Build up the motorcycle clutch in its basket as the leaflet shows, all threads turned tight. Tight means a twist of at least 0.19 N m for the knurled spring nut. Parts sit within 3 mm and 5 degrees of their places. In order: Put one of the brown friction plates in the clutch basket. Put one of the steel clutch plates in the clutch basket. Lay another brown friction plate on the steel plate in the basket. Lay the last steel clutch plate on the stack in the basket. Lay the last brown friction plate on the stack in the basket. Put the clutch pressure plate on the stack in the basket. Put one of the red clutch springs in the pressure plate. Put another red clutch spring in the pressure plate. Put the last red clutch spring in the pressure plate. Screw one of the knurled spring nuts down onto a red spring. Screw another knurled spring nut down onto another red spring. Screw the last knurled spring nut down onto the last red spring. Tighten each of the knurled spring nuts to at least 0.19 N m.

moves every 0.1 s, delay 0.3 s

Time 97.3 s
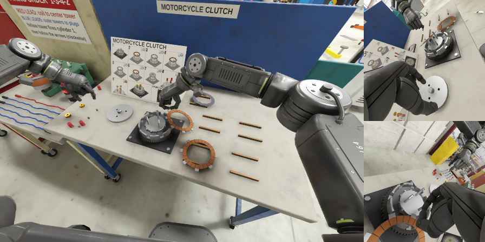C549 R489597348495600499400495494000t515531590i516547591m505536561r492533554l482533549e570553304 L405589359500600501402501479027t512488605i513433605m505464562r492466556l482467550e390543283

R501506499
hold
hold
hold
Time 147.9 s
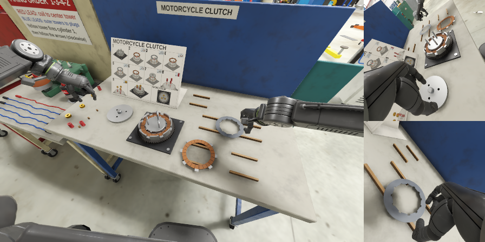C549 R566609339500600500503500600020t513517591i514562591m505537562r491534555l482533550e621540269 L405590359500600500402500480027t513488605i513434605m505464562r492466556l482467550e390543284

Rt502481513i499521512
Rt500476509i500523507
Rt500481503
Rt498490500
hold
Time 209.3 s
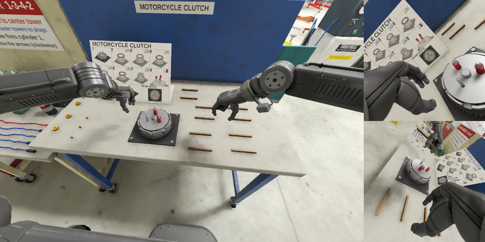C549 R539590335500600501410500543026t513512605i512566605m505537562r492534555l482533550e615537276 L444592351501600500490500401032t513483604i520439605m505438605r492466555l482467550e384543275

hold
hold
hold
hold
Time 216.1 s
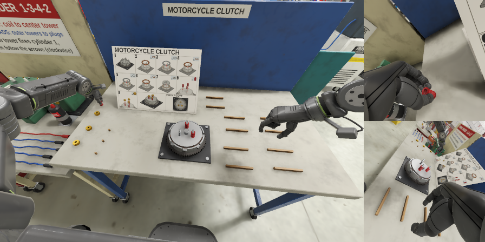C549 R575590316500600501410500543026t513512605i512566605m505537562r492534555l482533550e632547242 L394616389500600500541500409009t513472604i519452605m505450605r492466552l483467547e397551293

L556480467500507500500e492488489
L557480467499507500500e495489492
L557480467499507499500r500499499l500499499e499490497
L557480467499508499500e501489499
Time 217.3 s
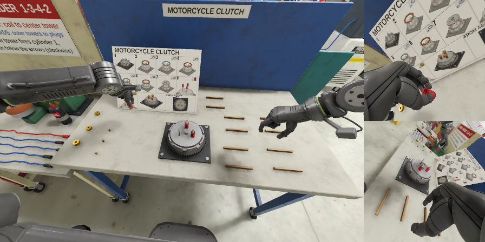C549 R575590316500600501410500543026t513512605i512566605m505537562r492534555l482533550e631547243 L453595356500600500516500401008t512472604i520452605m505450605r491465548l482465543e396538291

L558496466499509500500e540469520
L557496466499509499500e545469518
L554497467500509499500e547473516
L550498470500509500500e545482515
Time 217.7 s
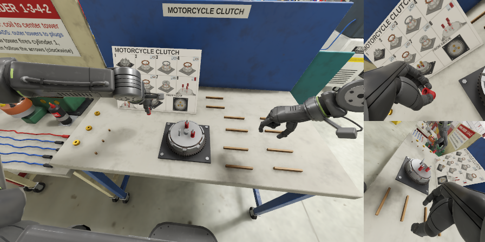C549 R575590316500600501410500543026t513512605i512566605m505537562r492534555l482533550e631547243 L475593344499600500505500400008t512472604i520452605m505450605r491464547l482465543e408528298

L540504476500508500500e536492513
L528508483499506499500e526499510
L515507490e514502506
hold
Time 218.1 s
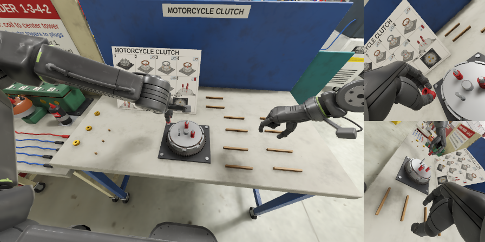C549 R575590316500600501410500543026t513512605i512566605m505537562r492534555l482533550e631547243 L494592333499600500494500400008t512472604i520452605m505450605r491464547l482465542e424521304

hold
hold
hold
hold
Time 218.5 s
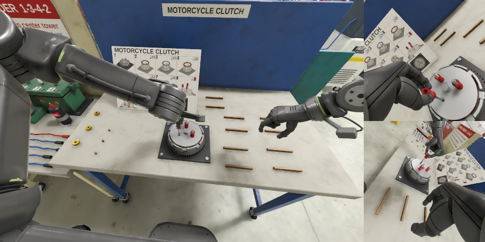C549 R575590316500600501410500543026t513512605i512566605m505537562r492534555l482533550e631547243 L500594330500600500490500400008t512472604i520452605m505450605r491464547l482465542e427521305

hold
L497500500
hold
hold
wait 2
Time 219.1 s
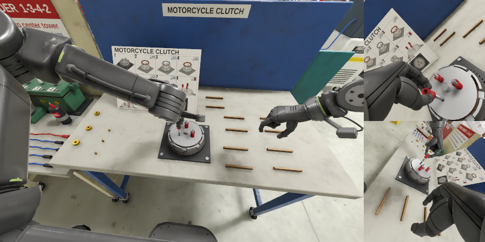C549 R575590316500600501410499543026t513512605i512566605m505537562r492534555l482533550e631547243 L500594330500600499490499400008t512472604i520452605m505450605r491464547l482465542e427521305

L500503499
L501507499501500500500
L501514499
L500520499
L500525499
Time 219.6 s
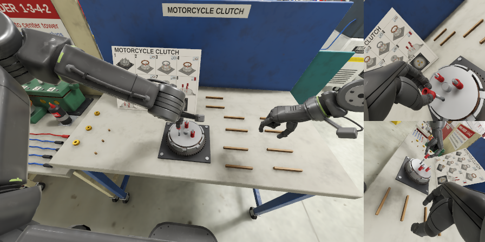C549 R575590316500600501410500543026t513512605i512566605m505537562r492534555l482533550e631547243 L500595330500600499490499400008t512472604i520452605m505450605r491464547l482465542e427522306

L499525499
L499518499
hold
hold
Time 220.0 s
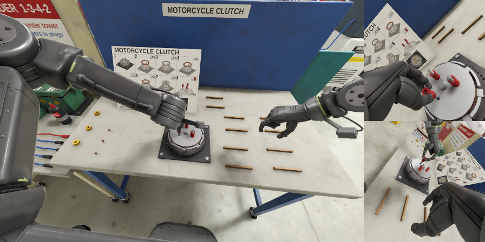C549 R575590316500600501410500543026t513512605i512566605m505537562r492534555l482533550e631547243 L501603330500600500490500400008t512472604i520452605m505450605r491464547l482465542e429527309

hold
Lt501488496i499505498m500506497
Lt500496499i500502499m500502499
Lt500501500i500499500m500499500
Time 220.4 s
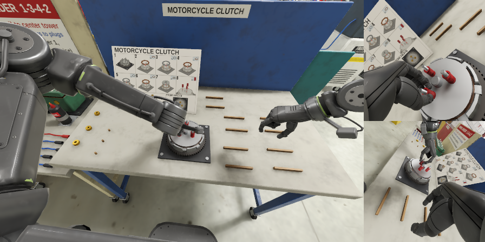C549 R575590316500600501410499543026t513512605i512566605m505537562r492534555l482533550e631547243 L501606330500600500490500400008t512472604i520452605m505450605r491464547l482465542e430529309

Lt500501500i500499500m500499500
Lt500502500i500498500m500498500
Lt500502500i500498500m500498500
Lt500506500i500493500m500494500r500501501l500500501
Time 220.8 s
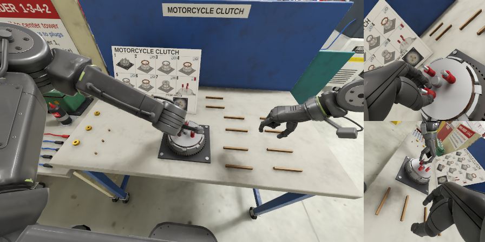C549 R575590316500600501410499543026t513512605i512566605m505537562r492534555l482533550e631547243 L501606330500600500490500400013t512474604i520451605m505448605r491464547l482465542e430528309

Lt500511500i500487500m500489500r500502503
Lt501509500i500488500r500501505l500501503
Ll501503504
Lr500500502l501502505
Lr500499503l500500503
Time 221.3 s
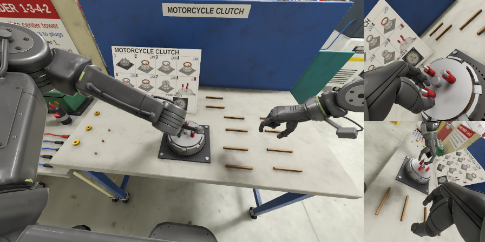C549 R575590316500600501410500543026t513512605i512566605m505537562r492534555l482533550e631547243 L501606330500600500490500400032t512483604i520440605m505438605r492466549l481465544e430528309

Li500499500l500500502
Lr500500502
Ll500500501
Lr500501501l500500501
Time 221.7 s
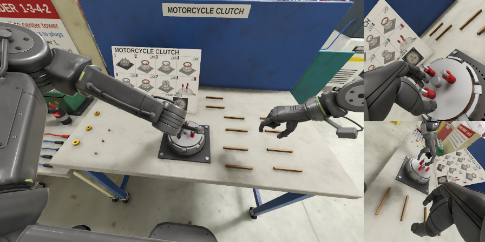C549 R575590316500600501410499543026t513512605i512566605m505537562r492534555l482533550e631547243 L501606330500600500490500400036t513485604i520437605m505436605r492465553l482467548e430528309

L499496499
L498482499e498485494
L495468501500499500500r500500501e492478489
L479468507500497500500
L461478514500494500500
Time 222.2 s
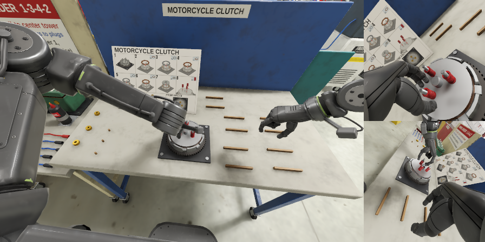C549 R575590316500600501410500543026t513512605i512566605m505537562r492534555l482533550e631547243 L500604330500600500490500400037t513485604i520436605m505436605r492466555l482467550e429527308

L446491521500493500500
L440499523500493500500e453507477
L439505524500493501500
L440507523500494501500
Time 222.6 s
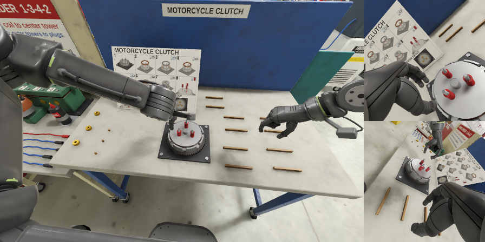C548 R574590316500600501410499543026t513512605i512566605m505537562r492534555l482533550e631547243 L489595335500600500496500400037t513485604i520436605m505436605r492466555l482467550e417523302

L441509523500494500500
L440509523501495500500e460529474
L440510523501495500500e463534474
L439510524501495501500
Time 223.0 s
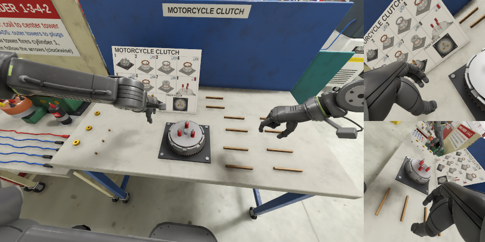C549 R575590316500600501410499543026t513512605i512566605m505537562r492534555l482533550e631547243 L467598344500600500504500400037t513485604i520436605m505436605r492466555l482467550e401529293

L439510524500495501500
L440509523500495501500e481520479
L441509523500495500500e484519481
L441510523501495500500e489514486
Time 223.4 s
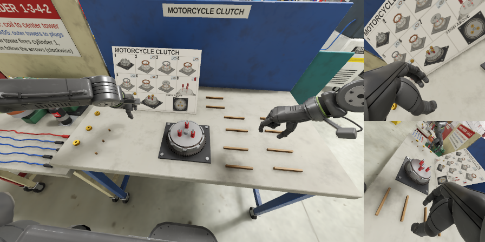C549 R575590316500600501410500543026t513512605i512566605m505537562r492534555l482533550e632547243 L446601353500600500510500400037t513485604i520436605m505436605r492466555l482467550e390539283

L440510523501495500500
L441509523501495501500
L441509523501495501500
L442510524501495501500
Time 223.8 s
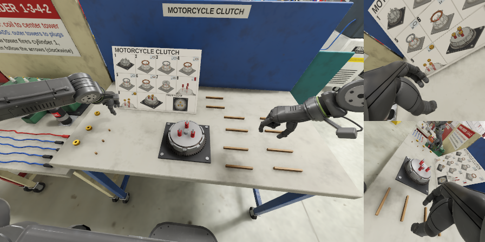C549 R575590316500600501410500543026t513512605i512566605m505537562r492534555l482533550e632547243 L424605361500600500516500401037t513485604i520436605m505436605r492466555l482467550e385545277

L445514523501495500500
L450519520500495500500
L464526514
L479530509501498501500
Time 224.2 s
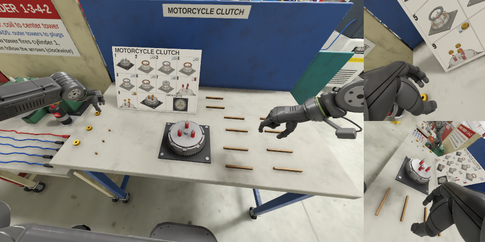C549 R575590316500600501410500543026t513512605i512566605m505537562r492534555l482533550e632547243 L402610370500600500522500402037t513485604i520436605m505436605r492466555l482467550e384547277

L492522504
L499511501
hold
hold
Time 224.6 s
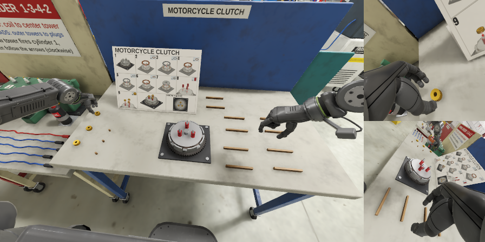C549 R575590316500600501410500543026t513512605i512566605m505537562r492534555l482533550e632547243 L392620374500600500525500403037t513485604i520436605m505436605r492466555l482467550e387551281

hold
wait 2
L501498499
L502498499
hold
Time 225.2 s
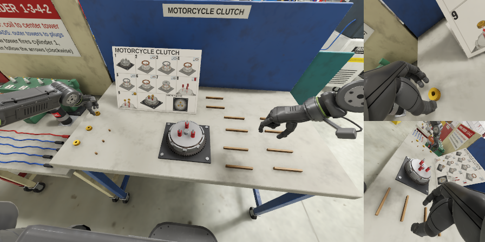C549 R575590316500600501410500543026t513512605i512566605m505537562r492534555l482533550e632547243 L392620374500600500525500403037t513485604i520436605m505436605r492466555l482467550e387551281

hold
hold
L501506498t500498500i500502500m501502500
L501512498499500499500t500492500i500508500m501508500
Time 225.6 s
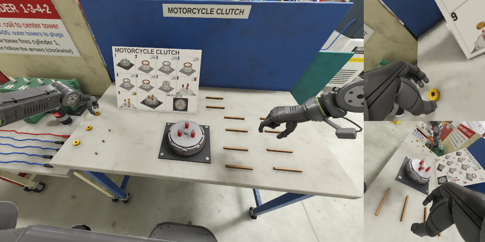C549 R575590316500600501410500543026t513512605i512566605m505537562r492534555l482533550e632547243 L392620374500600500525501403037t513485604i520436605m505436605r492466555l482467550e387551281

L501513498t500489500i500512500m500512500
L501510499t500498500i500502500m500501500
Lt500492498i499503499m500503498r500500499l501500499
Lt501485496i499506498m500506497r500500497l501500498
Lt502478493i498511497m499511496
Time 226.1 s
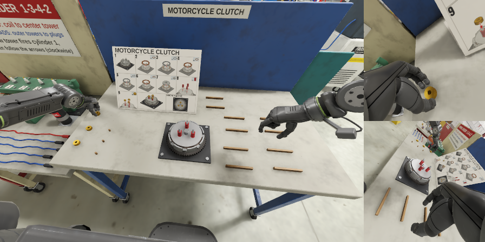C549 R575590316500600501410500543026t513512605i512566605m505537562r492534555l482533550e632547243 L393624374500600499525499403021t513478604i520444605m505445605r492466555l482467550e387552282

Ll501500498
Lr500500498l501500498
L501497499i499510497m500509497r500500498
L503486498r500500498l500500498
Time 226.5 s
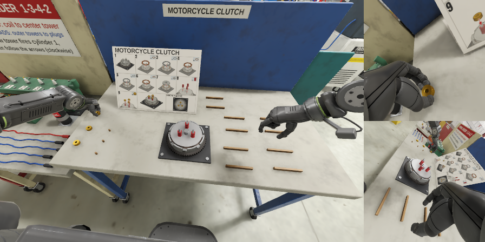C549 R575590316500600501410500543026t513512605i512566605m505537562r492534555l482533550e632547243 L393625374500600499525499403016t513474603i520445605m505445604r492466553l482467548e387553282

L508473497501499500500r500500498l500500498
L523467492501498500500
L540469487500497500500r500500498l500499498
L553474483500496500500
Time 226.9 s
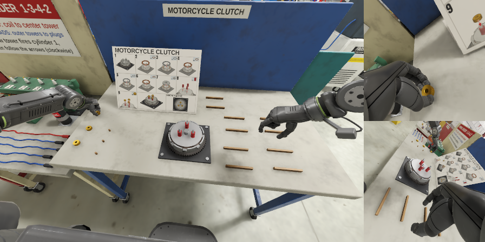C549 R575590316500600501410500543026t513512605i512566605m505537562r492534555l482533550e632547243 L393622374500600500525499403016t513474604i520445605m505445604r492466551l483467546e387551281

L559477482500495500500e504490505
L561479481500495500500r500499499l500499499e508489511
L561480481499495500500e511488515
L561480481499495500500e514487518
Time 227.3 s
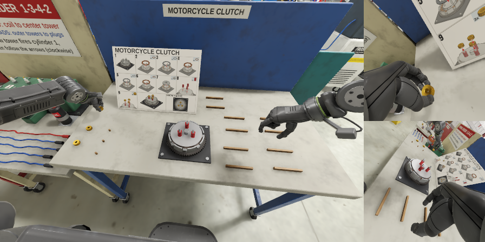C549 R575590316500600501410500543026t513512605i512566605m505537562r492534555l482533550e632547243 L408612370500600500529500404016t513474604i520445605m505445604r492466549l482466544e386548279

L561480481499496500500e518487522
L562481481499496500500t501482493r500499499l500499500e522487525
L563482481500495499500e528481528
L563485480500495499500e536472530
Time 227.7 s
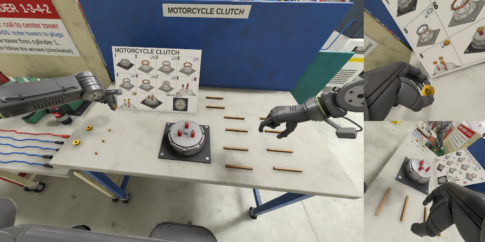C549 R575590316500600501410500543026t513512605i512566605m505537562r492534555l482533550e632547243 L430604363500600500535500406016t513474604i520445605m505445604r492465548l482466543e390543285

L563488480500495500500e545462530
L562491480499495500500e554457528
L562493480499495500500e562456525
L562494480499494500500e568457520
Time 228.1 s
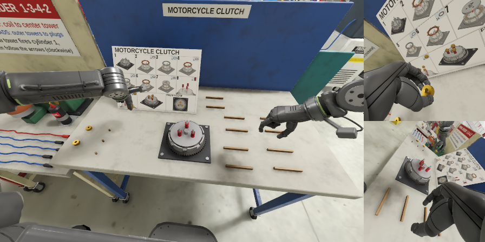C549 R575590316500600501410500543026t513512605i512566605m505537562r492534555l482533550e631547243 L453598357500600501541500409016t512474603i520445605m505445605r492464547l482465543e402534296

L562494480500494500500e574460514
L561495481500494500500e577463506
L560496481500495499500e574473501
L557496482500495499500e565486501
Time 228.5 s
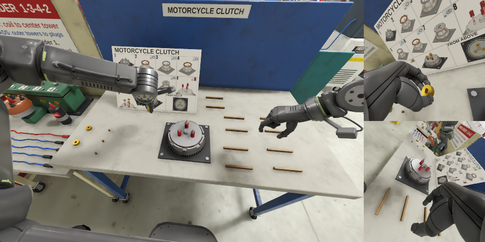C549 R575590316500600501410500543026t513512605i512566605m505537562r492534555l482533550e631547243 L476596350500600500547500412016t512474603i520445605m505445605r492464547l482465543e426518303

L553498483500495499500
L541504486500495500500
L529509490
L515508494500498499500
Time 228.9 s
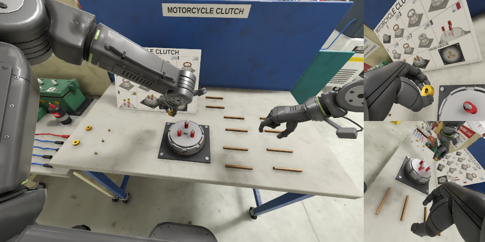C549 R574590316500600501410500543026t513512605i512566605m505537562r492534555l482533550e631547243 L497595344500600500553500415016t512474603i520445605m505445605r492464547l482465543e450511304

L505504497
hold
hold
hold
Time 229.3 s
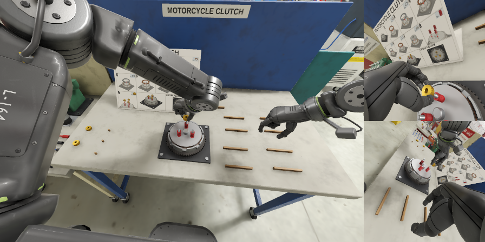C549 R574590316500600501410500543026t513512605i512566605m505537562r492534555l482533550e631547243 L508597340500600500557500418016t512474603i520445605m505445605r492464547l482465543e458514305

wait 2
L498500499
L497500499
Lt502483494m500510496
hold
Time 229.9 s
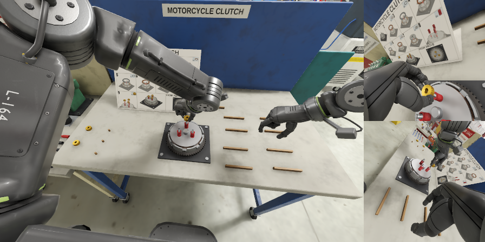C549 R574590316500600501410499543026t513512605i512566605m505537562r492534555l482533550e631547243 L508598341500600500557500418016t512474603i520445605m505445605r492464547l482465543e458514305

hold
L499503499
L500507498500500501500
L500510498
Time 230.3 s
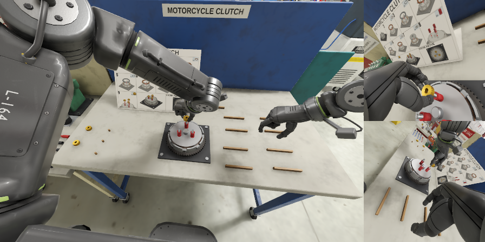C549 R574590316500600501410500543026t513512605i512566605m505537562r492534555l482533550e631547243 L507598341500600500557500418016t512474603i520445605m505445605r492464547l482465543e457514306

L500511498
hold
L499503499
hold
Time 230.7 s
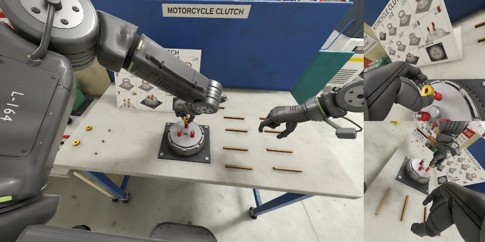C549 R574590316500600501410499543026t513512605i512566605m505537562r492534555l482533550e631547243 L508601340499600500557500418016t512474603i520445605m505445605r492464547l482465543e459516307

hold
hold
L498500499500522500500t502480493i498511497m500511496e486495498
L498500499500545500500t503478491m500511495e462500502
L497500499500560500500i498511496
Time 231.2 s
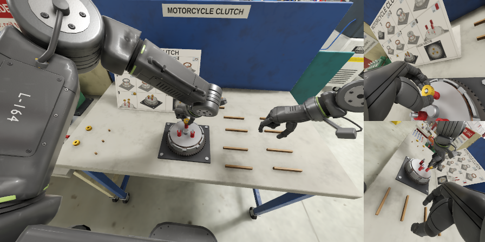C549 R574590316500600501410499543026t513512605i512566605m505537562r492534555l482533550e631547243 L508602340499600500557500418016t512474604i520446605m505445604r492464547l482465543e459517307

L497500498500563499500
L497500498500564499500e439517500
L498500499500563500500e441526500
L497501499500559500500
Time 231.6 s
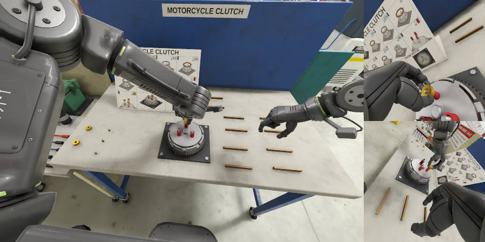C548 R574590316500600501410499543026t513512605i512566605m505537562r492534555l482533550e631547243 L507602340499600500507500400016t513474604i519446605m505446604r492464547l482465543e443517307

L497501499499554500500
L498501499500549500500e482510498
L498500500500546499500t501480492i498514496m500513495e479531504
L498500500500544499500
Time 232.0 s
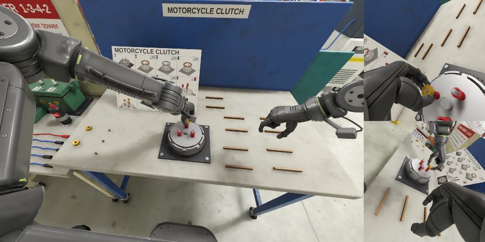C549 R575590316500600501410499543026t513512605i512566605m505537562r492534555l482533550e631547242 L507602340499600500435499424016t514473603i519445605m505445604r492464547l482465543e427522306

L498500501499548499500
L498500500499555499500
L498501500499561499500
L498501500499563499500e534535517
